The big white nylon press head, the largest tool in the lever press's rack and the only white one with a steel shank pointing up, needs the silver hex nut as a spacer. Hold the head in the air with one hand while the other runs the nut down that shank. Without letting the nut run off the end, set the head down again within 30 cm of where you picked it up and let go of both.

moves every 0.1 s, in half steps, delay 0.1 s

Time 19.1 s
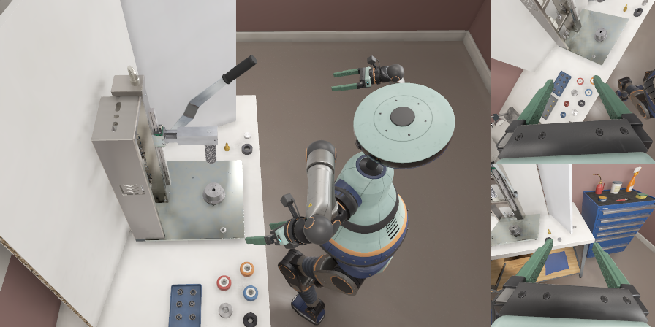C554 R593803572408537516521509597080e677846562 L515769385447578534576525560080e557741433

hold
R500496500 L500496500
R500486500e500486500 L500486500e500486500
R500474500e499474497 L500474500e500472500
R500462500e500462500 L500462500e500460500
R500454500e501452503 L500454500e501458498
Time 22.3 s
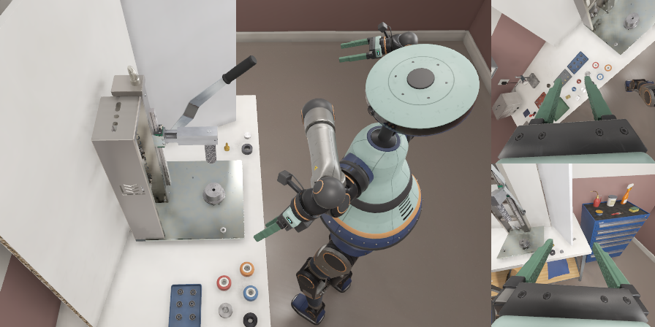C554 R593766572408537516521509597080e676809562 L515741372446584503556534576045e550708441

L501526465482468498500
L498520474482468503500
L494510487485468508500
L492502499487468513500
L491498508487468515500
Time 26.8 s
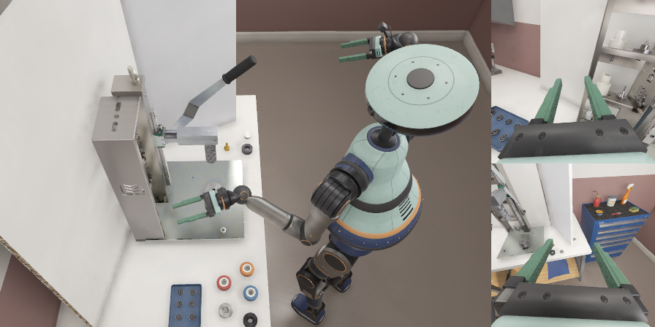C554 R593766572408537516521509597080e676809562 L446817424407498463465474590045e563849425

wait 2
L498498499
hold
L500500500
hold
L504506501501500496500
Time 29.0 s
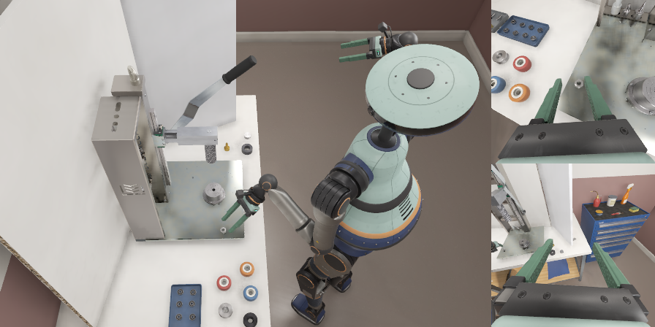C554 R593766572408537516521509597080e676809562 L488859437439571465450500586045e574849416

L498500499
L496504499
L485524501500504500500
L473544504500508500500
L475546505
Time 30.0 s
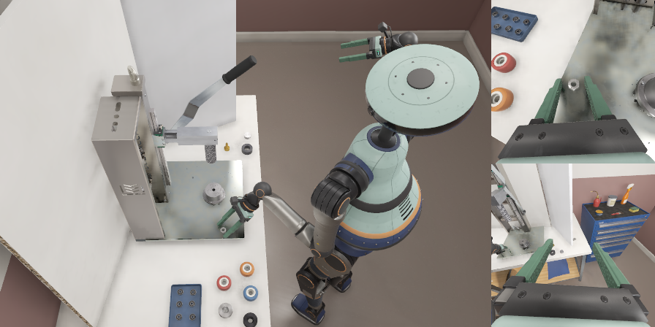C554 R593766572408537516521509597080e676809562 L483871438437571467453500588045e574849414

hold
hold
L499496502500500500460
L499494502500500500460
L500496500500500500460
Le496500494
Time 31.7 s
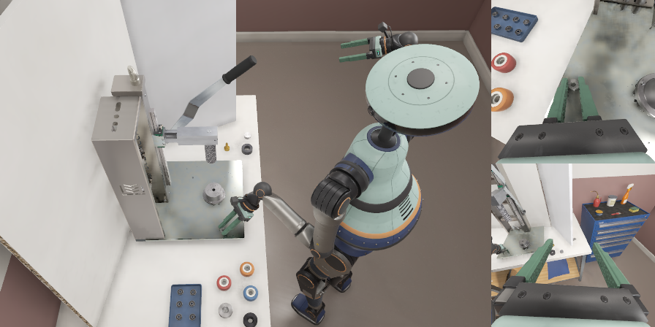C554 R593766572408537516521509597080e677809562 L483871438437571467453500588020e573849413

Le464496461
Le459494459
Le458492461
L500496500
L502486501
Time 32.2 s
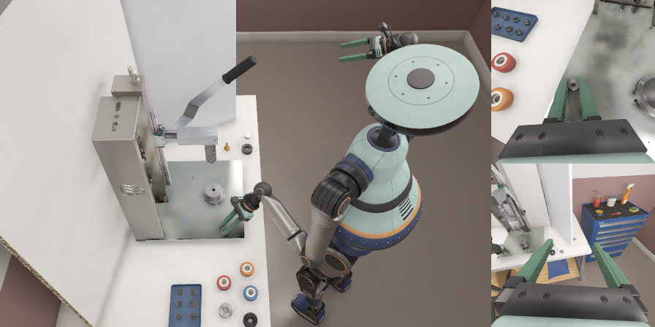C554 R593766572408537516521509597080e676809562 L483871438437571467453499589020e564848404

L510478526501506503500
L526482561506514506500
L534486583510520508500
L537486588510520508500
L537486588508520507500e510504522
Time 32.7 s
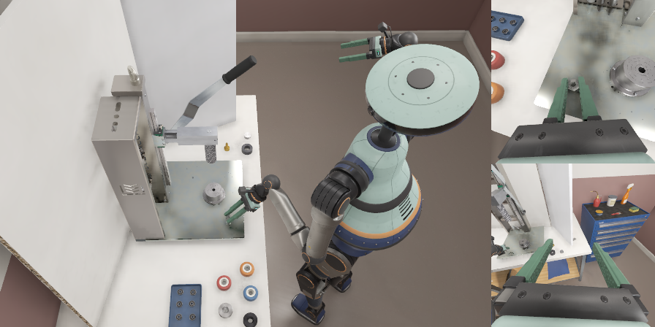C554 R593766572408537516521509597080e676809562 L488866451431569478464493593020e566848407

L535488587508520507500e496502518
L528490589506522506500e476502522
L521494591501520503500e470502534
L508498591496520499500e483500560
L496502591490518492500
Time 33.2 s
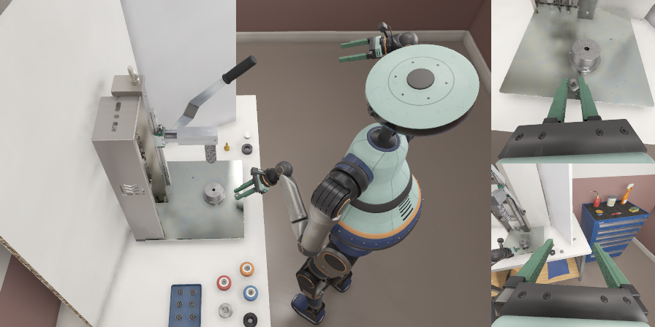C554 R593765572408537516521509597080e677809562 L495863476425566494482488598020e563849414

L487506591486518491500
L482508587486518491500
L487516561489512494500
L496526524
L501528503e497502491
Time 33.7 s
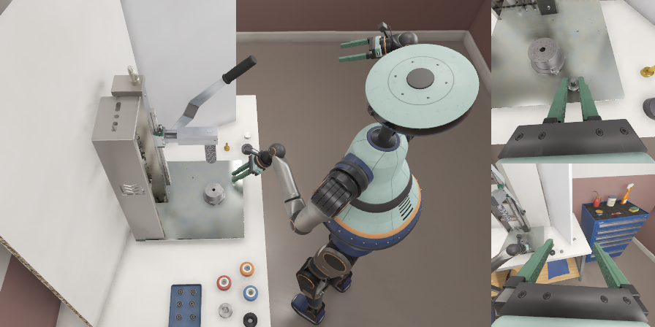C554 R593766572408537516521509597080e677809562 L492866496429570496495500600020e557846434

L501524498
L501518498
L501514498
hold
hold
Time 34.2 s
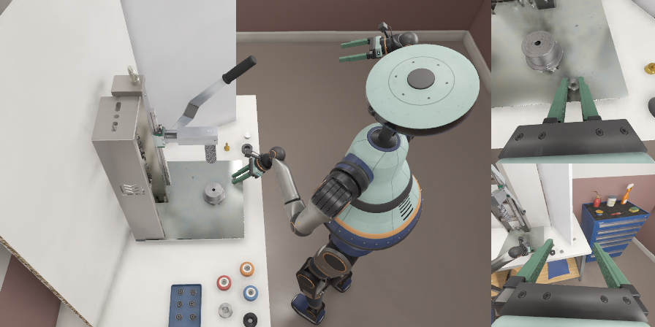C554 R593765572408537516521509597080e677809562 L492870497428570497495499600020e557847433

L501504498499500497516
L501498498
hold
L500496500
hold
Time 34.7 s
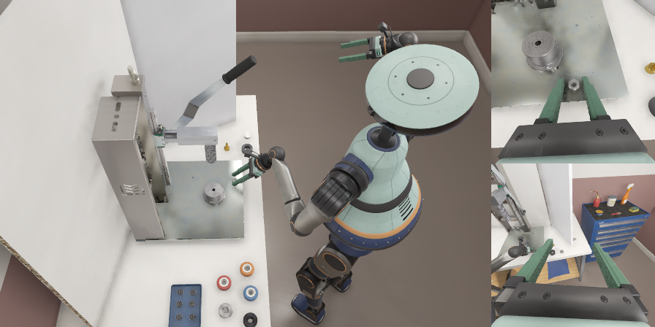C554 R593766572408537516521509597080e677809562 L492870497429570497495500600036e558847433

hold
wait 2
Re509496497
Re528488492
Re537480489
Re538478487
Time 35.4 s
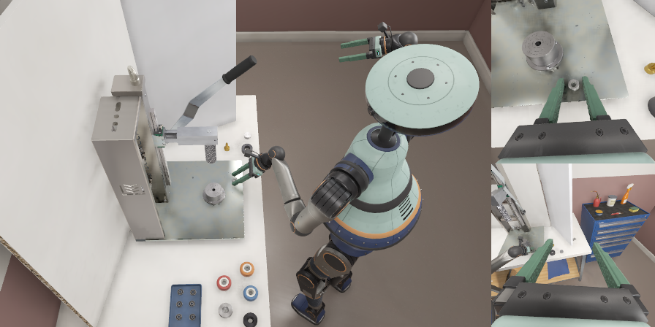C554 R593766572408537517521509597080e679807562 L492870497429570497495500600036e558847433

Re536478486
R487512496498498499465 L500494500500500500540
R456542486491490495500 L502472501500500500540
R431568480483484493500 L504454501500500500538e487498508
R423578477482484492500 L502446501e476496509
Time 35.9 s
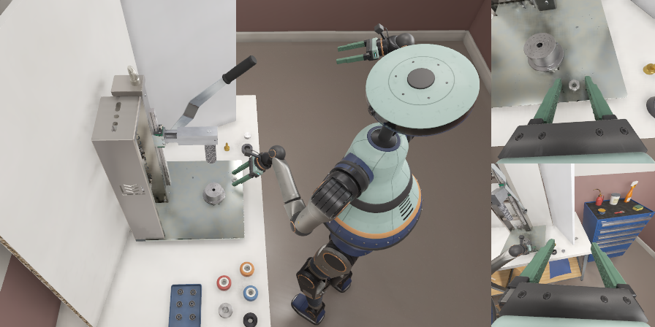C554 R589770570409539512518511598069e686803560 L492867497429570497495500600051e557846434

R424578475482484492500 L492446487501498503500e490498505
R425576473484484491500 L476452452505490512500e521506486
R427574472488486492500e456506526 L463458419506484521500e527512462
R426574468492486491500 L457458406505480525500e509510446
R424574461497486491500 L455458405505480525500e496506442
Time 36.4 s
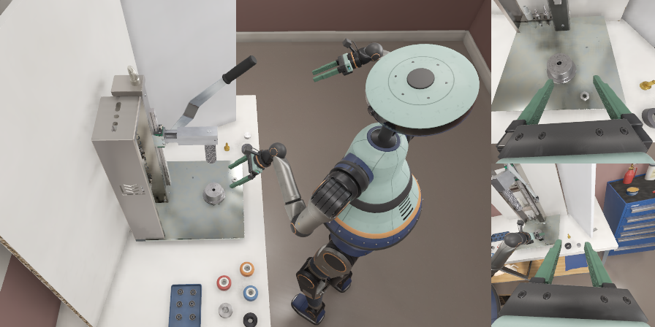C554 R568790563412547492504525597045e681799564 L488854487424565494489496599080e558847431

R426574457501488490500 L454458407505480523500e492504441
R430574456505490491500 L456454410505482523500e490502446
R430574456509490492500 L456446416504484520500e483498455
R431572454509490490500 L455438426501488515500e475494467
R429570452511490491500 L453432432501492511500e468492477
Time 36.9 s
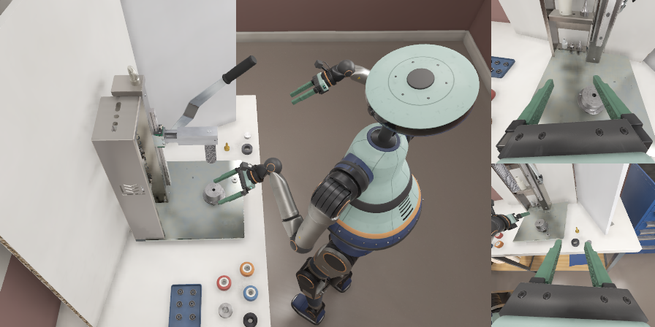C554 R548810551418555483496523597045e660812566 L477841462414548483474488596080e556848416

R432568451511492491500 L453428436501492509500e463492486
R435566447511492493500 L455422445499494508500e469494511
R434566443511492493500e430518482 L455416452498498506500e474494534
R435564441511494493500e429516479 L453414455497500503500e467490548
R436560439510496495500e430520469 L455414458e459484562
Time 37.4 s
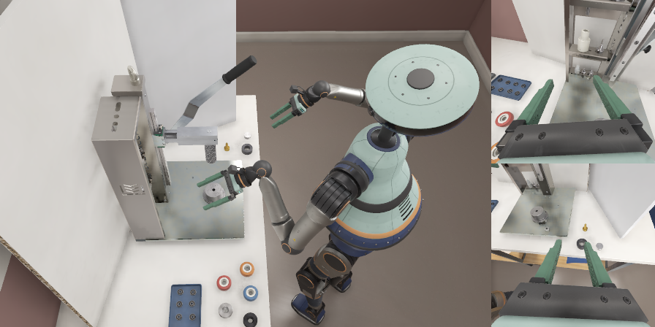C554 R529829537424563482489514598045e639820562 L464821445412542478470486594080e547846416

R437558435508496496500 L455412458496500501500e456476576
R438554432508496496500 L454410460495500503500e453466586
R439552430508496496500 L455410462e449456586
R441550428509498497500 L457410469497500503500e446444581
R441550428509498497500 L458406480494502506500e439438558
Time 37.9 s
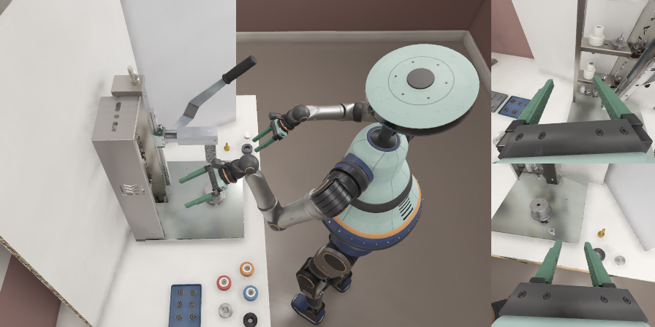C554 R514843520427567484485508599045e620825551 L453799434412541477470488595080e534838437

R439550428508496496500 L459404489493504508500e442434549
R439550428507496498500 L461402498492506510500e446432537
R450542440507498498500 L465402516491508514500
R474522469 L471404537490510518500
R494504494 L478408554491512520500
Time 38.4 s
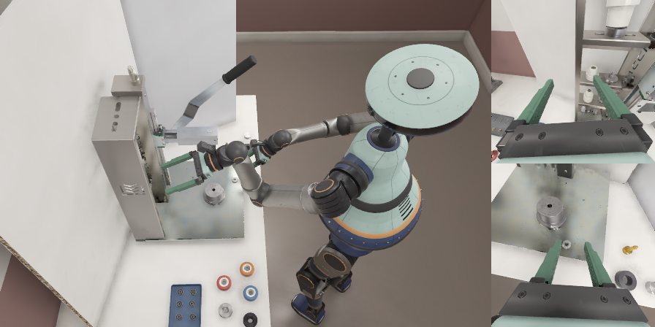C554 R496858498430571488482500598045e604826534 L442771432408532479476492597080e518820449

L482410561491514520500
L482410563489514520500
L482412561489514522500e480460508
L485426554492512518500e484466505
L493460529e491482501
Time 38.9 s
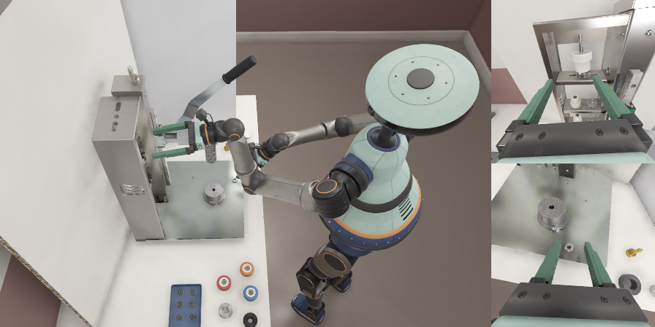C554 R495858497430571488483500598045e603826533 L436745447402513488488499599080e512807453

L498488508499502504500e498496499
hold
hold
hold
R489524494500504500500
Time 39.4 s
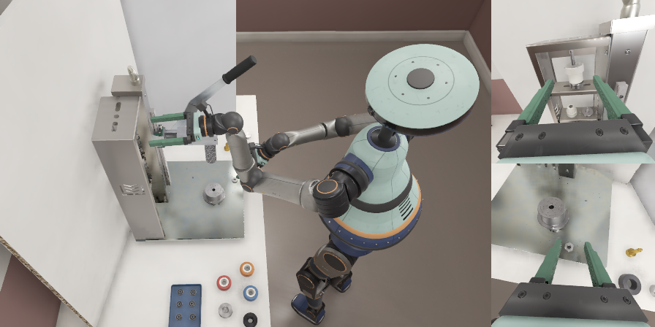C554 R495858497430571488483500598045e603826533 L434740451401509491491500600080e511805453

R480546489500508500500e486502479
R485548489500506500500e485496487
R490536497500504500500e492496493
R496526499e497498497
R500522500e500498500
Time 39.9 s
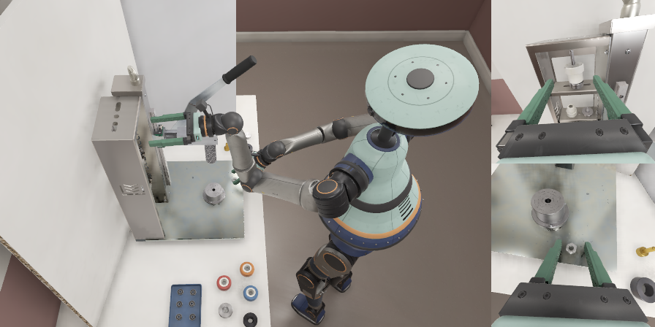C554 R492867496430571491487500599045e600826530 L434740451401509491491500600080e511805453

R500514500e501498503 L500500500
hold
hold
hold
R502500501500500500460
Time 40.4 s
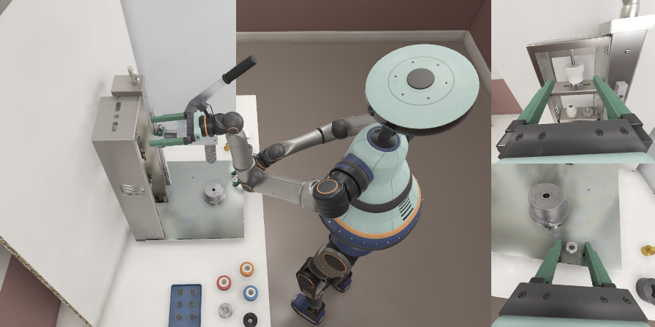C554 R492870495430571491487500599045e600825530 L435740451401509491491500600080e511805453

R500498500500500500460
R499498502502500501460
hold
R500498500500500500500
hold
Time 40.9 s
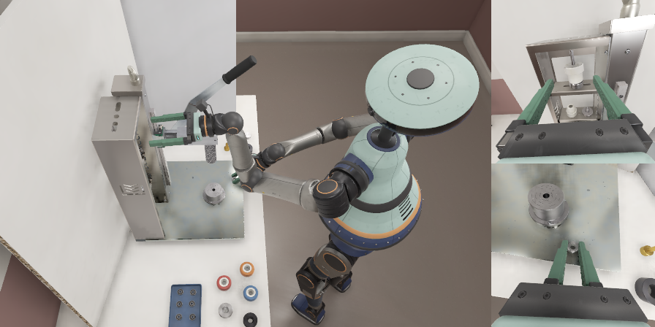C554 R492870496430571491487500599020e600826530 L435740451401509491491500600080e511805453

hold
R500500500
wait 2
R500488500 L456508498506500500500
R500474500 L415514496510500501500
R501458503 L401516493510500501500
R508444509 L408512493
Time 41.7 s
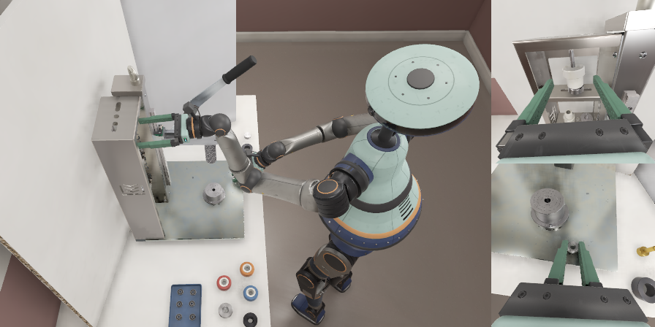C554 R492866496430571491487500599020e600825531 L423742450401509491491496599080e510804452

R530444531494492500500 L424506494502500501500
R552450555487482500500 L437504494
R561452566484478499500 L452504499
R563452567484478499500 L465504499e488486486
R561450566485476499500 L480502496
